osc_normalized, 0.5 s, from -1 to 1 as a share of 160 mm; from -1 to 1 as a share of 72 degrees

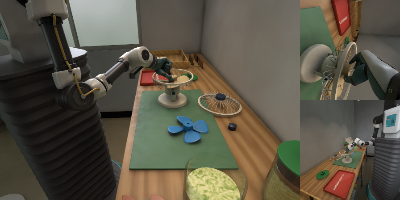R 437 -352 154, 45 -62 -64, 81 59 0, 24, tips 15 20 125, 15 75 126, 6 44 75, -10 41 66, -21 39 59. Base. Camera -258 -802 490, 66 57 -49, 63 -77 -5

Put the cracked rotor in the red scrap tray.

[-0.001, 0.001, 0.022, 0.000, 0.000, 0.000, 0.86, 0.008, 0.106, -0.026, 0.013, -0.146, -0.037, 0.000, -0.001, -0.032, 0.001, -0.002, -0.031, 0.001, 0.001, -0.022, 0.000, 0.000, 0.000]
